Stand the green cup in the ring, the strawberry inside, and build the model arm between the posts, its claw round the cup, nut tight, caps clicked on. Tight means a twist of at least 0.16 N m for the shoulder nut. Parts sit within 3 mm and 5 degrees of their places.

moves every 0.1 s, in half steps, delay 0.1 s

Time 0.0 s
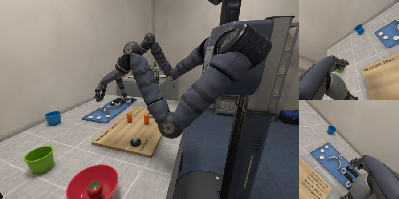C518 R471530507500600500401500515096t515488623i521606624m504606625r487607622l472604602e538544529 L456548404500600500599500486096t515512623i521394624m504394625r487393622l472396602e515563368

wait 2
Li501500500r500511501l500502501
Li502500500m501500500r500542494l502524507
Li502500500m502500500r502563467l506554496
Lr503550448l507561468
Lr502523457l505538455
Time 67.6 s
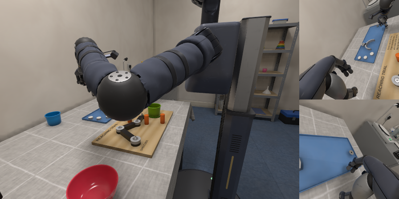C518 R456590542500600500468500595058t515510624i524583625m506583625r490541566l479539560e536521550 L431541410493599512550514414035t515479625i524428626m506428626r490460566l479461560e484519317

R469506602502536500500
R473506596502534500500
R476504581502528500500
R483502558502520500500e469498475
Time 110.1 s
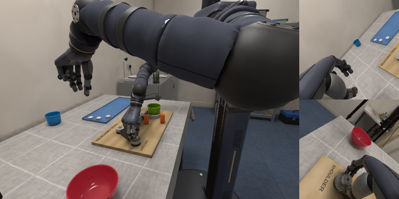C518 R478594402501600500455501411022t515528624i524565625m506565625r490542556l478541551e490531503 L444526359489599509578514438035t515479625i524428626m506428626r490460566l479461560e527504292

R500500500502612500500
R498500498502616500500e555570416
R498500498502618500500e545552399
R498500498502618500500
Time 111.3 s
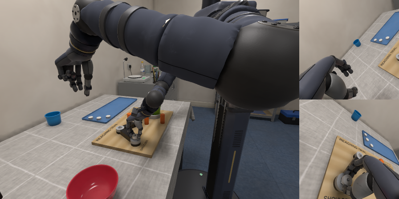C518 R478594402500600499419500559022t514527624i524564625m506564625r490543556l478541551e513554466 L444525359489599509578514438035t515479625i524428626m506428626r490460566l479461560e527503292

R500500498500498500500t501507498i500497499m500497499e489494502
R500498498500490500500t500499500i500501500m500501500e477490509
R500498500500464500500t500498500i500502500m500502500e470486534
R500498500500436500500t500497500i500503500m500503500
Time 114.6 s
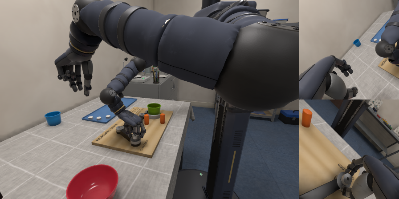C518 R477594402500600500599500484032t515523624i524570625m506570626r490540566l478539560e479518470 L444526359489599509578514438035t515479625i524428626m506428626r490460566l479461560e527504292

Rt500504500m500495500
Rt500504500i500499500m500501500
Rt500504500i500501500
Rt500505499i499497500m500496499r500500499
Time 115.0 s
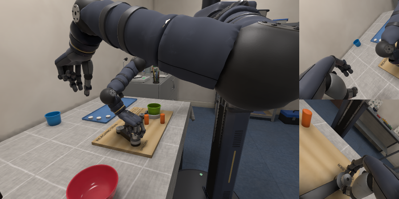C518 R477594402500600500599500484026t515527624i524568625m506568625r490540566l478539560e479518469 L444525359489599509578514438035t515479625i524428626m506428626r490460566l479461560e527504292

Rt501511497i499492498m500492498r500500497l501501498
Rt502518494i498488497m499488496
Rr500500497l501501497
R500500500500504500500t502518494r500500497
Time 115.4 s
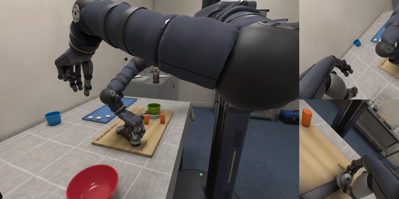C518 R477594402500600500599500484023t515529624i524567625m506566625r490541564l479540558e479518470 L444525359489599509578514438035t515479625i524428626m506428626r490460566l479461560e527504292

R500500500500508500500i499489497l500500498
R500500502500532500500m500490497r500500497l500500498
R500500502500562500500l500500498
R500500502500588500500m500491497r500500497l500501498e501504586
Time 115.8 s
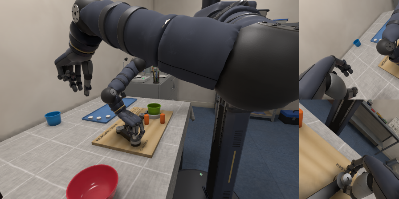C518 R477594402500600500594500467022t514529624i524567625m506566625r491541560l479540555e479519473 L444526359489599509578514439035t515479625i524428626m506428626r490460566l479461560e527504292

R502500502500604500500
R502500502500600500500r499501498l500501498
R502500500498586500500e502486564
R502500500498576500500
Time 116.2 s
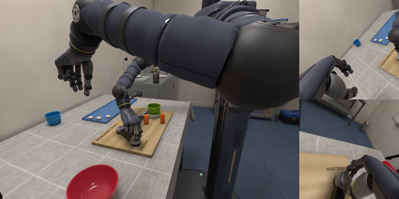C518 R477594402500600501550501413022t514529624i525566625m506565625r490541558l478541553e480519491 L444525360489599509578514438035t515479625i524428626m506428626r490460566l479461560e527503292

R502500500500572500500r500501499l500501498e517512545
R502500500500572500500t503516495i498491497m500493497e540552544
R502500500498572500500t502514496i498492498m500494498r500501499
R502500498500578500500t503518495i498491498m500492498r500501499
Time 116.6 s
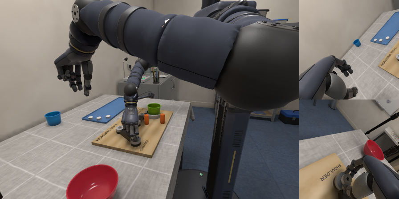C518 R477594402500600501498501400022t514528624i524566625m506565625r490542557l478542551e484522501 L444525359489599509578514438035t515479625i524428626m506428626r490460566l479461560e527504292

R500500498500590500500t503519494i498490497m500492497
R500500498500600500500
R500500498500608500500
R498500498502614500500
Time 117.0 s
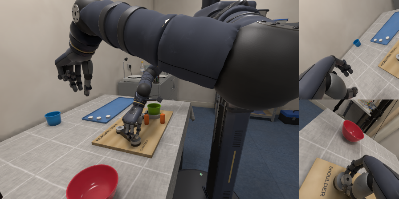C518 R478594402501600500436501423022t514528624i524566625m506565625r490543556l478542550e496538503 L444526360489599509578514438035t515479625i524428626m506428626r490460566l479461560e527503292

R498500498502618500500e554566412
R498500498502618500500
R498500498502618500500e548540386
R498500498502612500500e540522384
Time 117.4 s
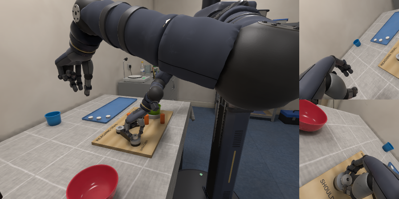C518 R478594402501600499400501499022t513528624i524565625m506564625r490543556l478542550e510553486 L444525359489599509578514438035t515479625i524428626m506428626r490460566l479461560e527504292

R500500498504594501500e511500406
R500500498504570499500e486486433
R498500500502538498500t506520494i499492498
hold
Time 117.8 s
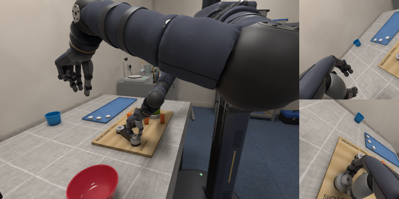C518 R478594402500600499418500557022t513528624i524564625m506565625r490543556l478542550e513555467 L444526359489599509578514438035t515479625i524428626m506428626r490460566l479461560e527504292

hold
R500500500500500500500
hold
hold
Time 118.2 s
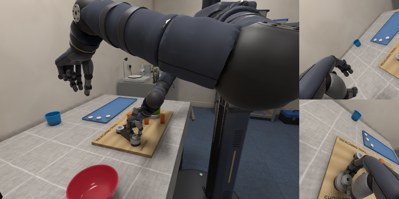C518 R478594402499600499419500559022t514528624i524565625m506565625r490543556l478542550e513555466 L444525359489599509578514438035t515479625i524428626m506428626r490460566l479461560e527504292

hold
R500500500502496498500t505516496i498494498m500494498
R498498500502488498500t502506498i499498499m500498499e477488509
R498498500502462498500t500499500i500501500m500501500
R498498500502432498500t500498500i501502500m500502500
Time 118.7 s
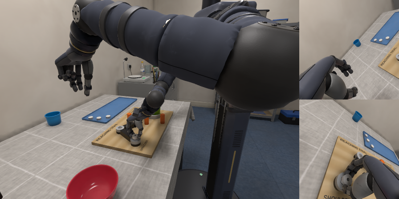C518 R478594402499600499417500556023t514527624i524565625m505565625r490543556l478542550e511554467 L444525359489599509578514438035t515479625i524428626m506428626r490460566l479461560e527504292

R500500500500408498500t500498500i501503500m500503500
R502500502500392498500t500498500i500503500m500503500e451462602
R501500504500384500500
R501502504500382500500e445434599
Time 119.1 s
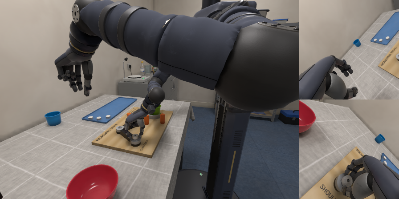C518 R477594401500600500400500496030t514523624i524568625m505568625r490543556l478542550e503549484 L444525359489599509578514439035t515479625i524428626m506428626r490460566l479461560e527504292

R503502503500384498500
R502500502500386498500r500499502l500499501e440410558
R502500502500394498500t501500500i500501500m500501500r500497503l501497503
R500500502500404498500m501501500r500498506l500499504
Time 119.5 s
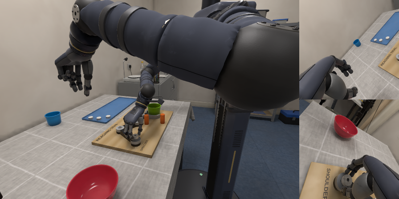C518 R478594402500600501438500422031t514523624i524569625m505569625r490542556l478542551e491533501 L444525359489599509578514439035t515479625i524428626m506428626r490460566l479461560e527504292

R500500502498416498500r500499504l500500505
R496498501498434500500r500500503l500499505e448404468
R496498501500446500500i500501500r500500502l501499504
R496500501500450500500r500500502l501499503e473446463
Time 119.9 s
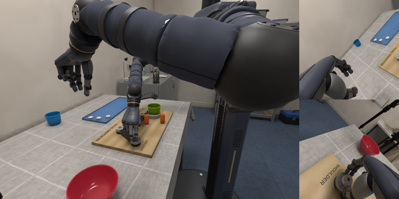C518 R478594402500600500495500400032t514523624i524570625m506570625r490540562l478540556e479513498 L444526359489599509578514439035t515479625i524428626m506428626r490460566l479461560e527504292

R496500501500450500500r500500502e494496480
R498500500500442500500r500500502e515548495
R500498500500432498500r500500502e525574489
R502500502500426498500
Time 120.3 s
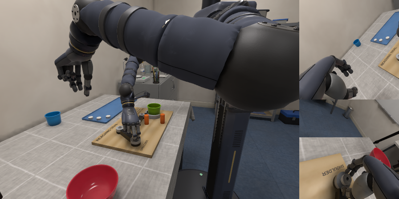C518 R477594402499600501533501406033t515523624i524571625m506570625r490540564l479539559e477511493 L444525359489599509578514438035t515479625i524428626m506428626r490460566l479461560e527504292

R500500500500414500500
R498500498500398502500
R501500496500402500500
R500500498500420500500e498490416
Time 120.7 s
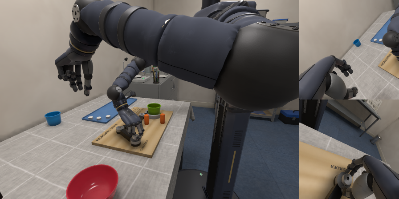C518 R477594402500600500583500445033t515523624i524571625m506570625r490540566l479539559e479519482 L444525359489599509578514438035t515479625i524428626m506428626r490460566l479461560e527504292

R498498500500450500500
R498498502
R500500502502496500500
hold
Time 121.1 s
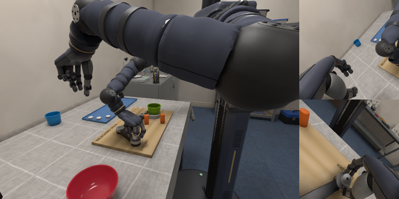C518 R477594402500600499598499481033t515523624i524571625m506570625r490540566l479539559e479517470 L444526359489599509578514438035t515479625i524428626m506428626r490460566l479461560e527504292

Rt500501500m500499500
R500502500t500504500i500497500m500496500
R500502500500500502500
Rt500504500i500497500m500496500
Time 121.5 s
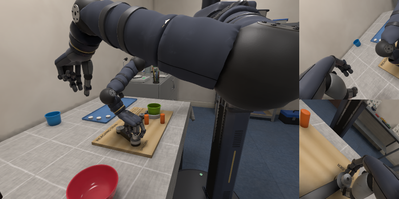C518 R477594402500600500598500481030t515524624i524570625m506569625r490540566l479539559e479517470 L444526359489599509578514438035t515479625i524428626m506428626r490460566l479461560e527504292

Rt500504500i500497500m500501500
Ri500496500
Rt501501499i499500500m500498499
Rt501508498i499497499m500494499r500500499l500500499
Rt501513497i499494499m500492498r500500497l500500497
R500500500500502500500i499494498l501500497
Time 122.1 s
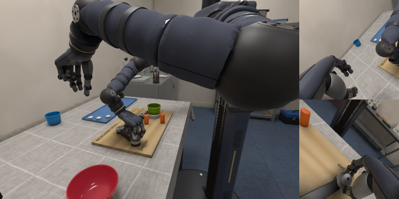C518 R477594402500600500598500482024t515528624i524568625m506567625r490540565l479539559e479517470 L444526359489599509578514439035t515479625i524428626m506428626r490460566l479461560e527504292

R500500500500506500500t501512497i499493499m500493498r500500497
R500500500500530500500t501513496i499493498m499492497r500500497l501501498
R500500500500560500500l500500498
R500500502500586500500t502514496i499492498r500500497l500500498e500504584
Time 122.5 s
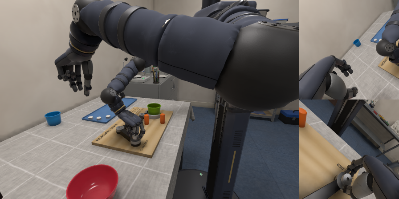C518 R477594402500600500596500472022t515529624i524567625m506566625r490540562l479539556e479518473 L444526359489599509578514439035t515479625i524428626m506428626r490460566l479461560e527504292

R500500502500602500500t502515496l500500498
R500500500498598500500t502517495m500492497r500501497l500501498e504490585
R500500500498582500500t502518494i498491497m500491497l500501498
R500500500500572500500l500501498
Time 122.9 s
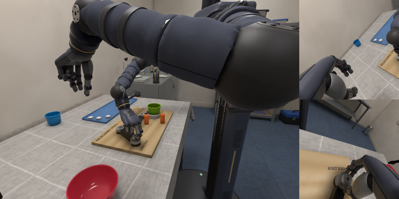C518 R477594402500600501556501417022t515529624i524566625m506566625r490540559l479540553e479518491 L444525360489599509578514438035t515479625i524428626m506428626r490460566l479461560e527504292

R502500500500568500500r499501499e508498537
R502500498498566500500l500501499e528538541
R502500498498568500500e541562538
R500500500500570500500i499492498r500501499
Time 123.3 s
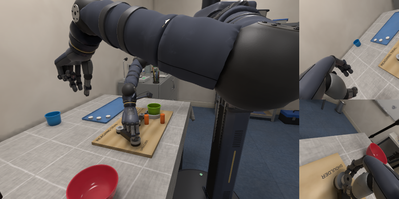C518 R478595402500600501509501400022t514529624i524566625m506565625r490541557l478541551e482519500 L444526359489599509578514438035t515479625i524428626m506428626r490460566l479461560e527504292

R500500498502580500500
R500500498502592500500
R498500498500604502500
R498500498500612502500
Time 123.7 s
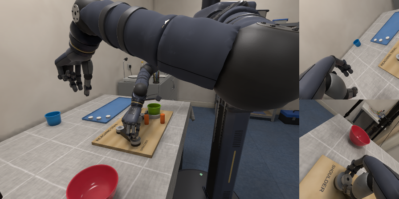C518 R478595402501600501452501412022t514529624i524566625m506565625r490542556l478542551e493535503 L444525359489599509578514438035t515479625i524428626m506428626r490460566l479461560e527504292

R498500498502616500500e560574423
R498500498502618500500e546554404
R497500497502618500500
R497500497502616500500e548536384
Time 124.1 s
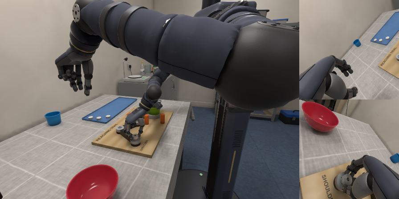C518 R478595402501600499402501478022t514528624i524565625m506565625r490542556l478542551e506551489 L444525359489599509578514438035t515479625i524428626m506428626r490460566l479461560e527504292

R500500498502602498500e527514395
R500500498504584499500e497492420
R500500500504554499500e486486450
R502500500502522498500
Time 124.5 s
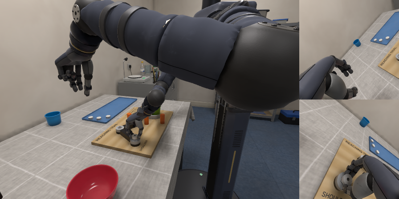C518 R477595402500600499414501550022t513529624i524565625m506565625r490542556l478542551e512555469 L444525359489599509578514438035t515479625i524428626m506428626r490460566l479461560e527504292

hold
hold
Rt504518495m500492497r500501500
R500500500502498500500t502509498i499496499m500496499e491494502
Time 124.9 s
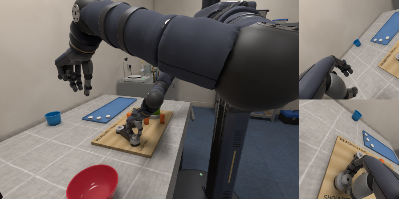C518 R478595402500600499419500559022t514529624i524565625m506565625r490542556l478542551e511554466 L444525359489599509578514438035t515479625i524428626m506428626r490460566l479461560e527504292

R500498500500490500500t499500500i499500500m500501500r500499500e483490511
R500498500500462500500t499498500i500501500m500502500r500499500e473488537
R500498500500432500500t499497500i500503500m500503500
R502500502500408500500
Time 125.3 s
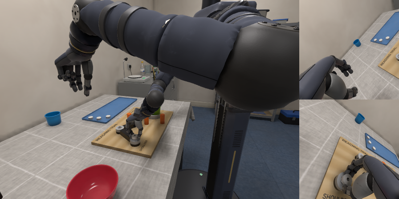C518 R477594401500600500412500548025t514527624i524567625m506567625r490542556l478542551e508552470 L444526359489599509578514439035t515479625i524428626m506428626r490460566l479461560e527504292

R502500502500392500500e449458601
R502500502500384500500t501498500m500502500r500499502l500499501
R500500502500382498500r500498503l501498503e446430597
R502500502498382498500i500501500r500499506l501498505
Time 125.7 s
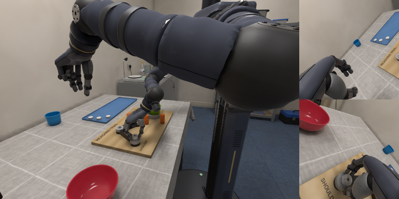C518 R478594402500600501404500474029t513525624i524569625m506569625r490541557l478541551e498544489 L444525359489599509578514439035t515479625i524428626m506428626r490460566l479461560e527504292

R500498500498384498500t501499500m501501500l500500504e442408559
R500498500498396500500r500500503l500500503
R498498500498410500500r500500502e439396499
R500500500498420498500r500500502l500500502
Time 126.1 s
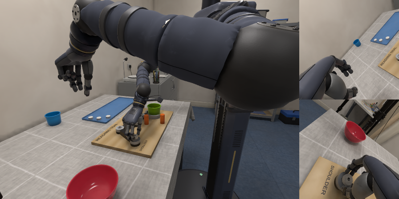C518 R478595402500600501456501410032t515523624i524570625m506571625r490540562l478540556e486526501 L444526359489599509578514439035t515479625i524428626m506428626r490460566l479461560e527504292

R496498501498436498500r500500502
R496498501498450498500r500500502l500500502e466426460
R496498501500456500500r500500502
R496500499500456500500e496496483
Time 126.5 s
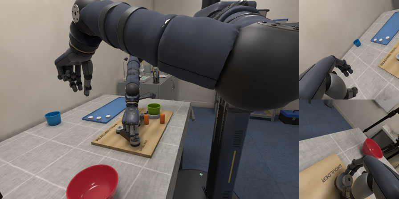C518 R478595402500600501504501400032t515523624i524570625m507571625r490540565l478540558e476506494 L444526359489599509578514439035t515479625i524428626m506428626r490460566l479461560e527504292

R498500498500452500500e514546503
R502500498500438500500e526580504
R500498500500424500500e523572478
R500500500500414500500
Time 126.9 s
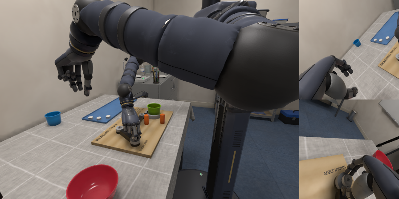C518 R477594402499600501541501409032t515523624i524570625m507571625r490540566l478540559e477513493 L444526359489599509578514438035t515479625i524428626m506428626r490460566l479461560e527504292

R498500498500400500500
R500500498500394500500
R500498498500408500500e498492407
R500500500500434500500
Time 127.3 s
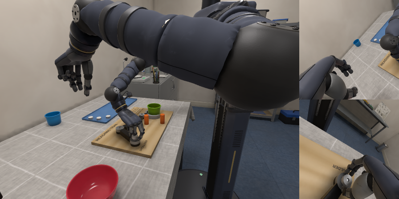C518 R477594402500600500590500457032t515523624i524570625m507571625r490540566l478540559e479519478 L444526359489599509578514439035t515479625i524428626m506428626r490460566l479461560e527504292

R498500502502466500500
hold
hold
hold
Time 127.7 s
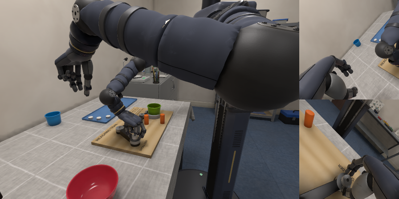C518 R477594402500600500599500487032t515523624i524570625m507571625r490540566l478540559e479518468 L444525359489599509578514438035t515479625i524428626m506428626r490460566l479461560e527504292

R498500500t500504500i500497500m500495500e504510501
R498502500e506514501
R498502500500502500500i500496500m500495500e507514504
R498500500500510502500t500503500i500496500m500495500e505512513
